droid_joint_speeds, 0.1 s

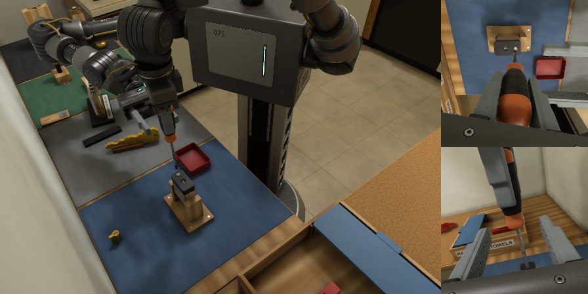R joints 92 48 -95 137 0 -28 -90, 486 -34 1179, 49 87 -6, 87 -49 0, 60. L joints 144 -8 -126 78 -59 61 -47, 510 4 1215, 0 0 -100, -66 -75 0, 29. Torso joints 719. Base. Camera 920 370 1689, -60 -35 -72, -46 89 -4

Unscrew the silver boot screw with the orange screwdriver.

[0.26, -0.03, -0.16, 0.01, -0.57, 0.05, 0.41, 0.46, 0.13, -0.05, -0.32, 0.15, 0.66, 0.09, -1.49, 1.00, 0.000, 0.000, 0.000, 0.00]
